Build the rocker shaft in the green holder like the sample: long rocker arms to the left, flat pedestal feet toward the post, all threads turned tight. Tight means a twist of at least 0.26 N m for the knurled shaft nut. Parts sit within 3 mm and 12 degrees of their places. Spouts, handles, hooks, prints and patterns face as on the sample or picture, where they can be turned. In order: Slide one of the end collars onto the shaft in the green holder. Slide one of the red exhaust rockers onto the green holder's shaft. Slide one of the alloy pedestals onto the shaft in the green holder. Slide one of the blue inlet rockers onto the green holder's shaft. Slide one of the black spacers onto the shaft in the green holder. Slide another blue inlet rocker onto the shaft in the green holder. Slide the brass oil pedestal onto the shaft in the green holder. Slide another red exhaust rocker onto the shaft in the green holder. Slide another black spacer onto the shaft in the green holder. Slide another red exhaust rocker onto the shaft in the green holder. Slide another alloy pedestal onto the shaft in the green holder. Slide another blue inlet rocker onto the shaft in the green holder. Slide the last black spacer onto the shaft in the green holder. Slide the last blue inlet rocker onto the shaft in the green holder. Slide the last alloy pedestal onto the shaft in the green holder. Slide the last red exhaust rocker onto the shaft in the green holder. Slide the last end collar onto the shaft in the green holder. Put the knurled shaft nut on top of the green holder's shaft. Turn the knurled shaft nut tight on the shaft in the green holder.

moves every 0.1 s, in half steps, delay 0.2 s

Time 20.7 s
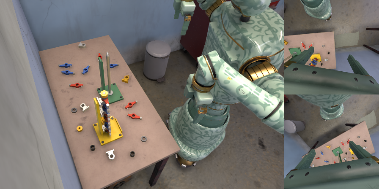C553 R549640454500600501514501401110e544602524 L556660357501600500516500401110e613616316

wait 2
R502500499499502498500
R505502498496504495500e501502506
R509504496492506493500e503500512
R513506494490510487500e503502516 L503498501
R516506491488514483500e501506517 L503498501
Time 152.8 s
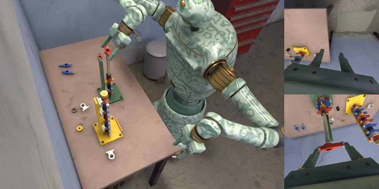C553 R468673436441575470545500411081e475636520 L552713338459591490524500403048e645679342

R500580500
R502596499
R502602499
R503596501
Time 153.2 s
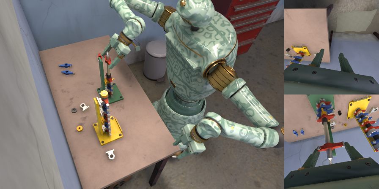C553 R468693436441575470545500411081e472645518 L552713338459591490524500403048e645679342

R503572501
R503546501
R503522501
hold
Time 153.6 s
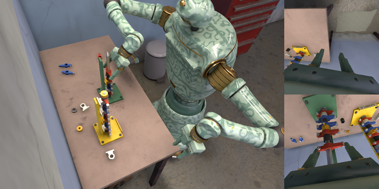C553 R468708436441575470545500411081e469655517 L552713338459591490524500403048e645679342

hold
hold
R502500499500502500526
hold
hold
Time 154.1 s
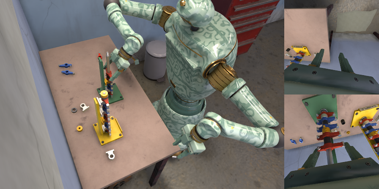C553 R468708436440575470545500411099e469656516 L552713338459591490524500403048e645679342

hold
R512496508 L492502502499504503500
R535490519e500494504 L477508502499514503500
R541488536502496495500e503490525 L459514501498522505500
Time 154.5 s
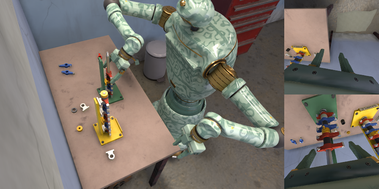C553 R470707437440575470545500411107e469655516 L551714338458590491522500402048e645679342

R524488557507490486500 L444518503499528507500
R496490574511488482500 L436522505499532507500
R468498585512486479500 L434522506499536507500
R454504591511488482500 L434522506500536509500
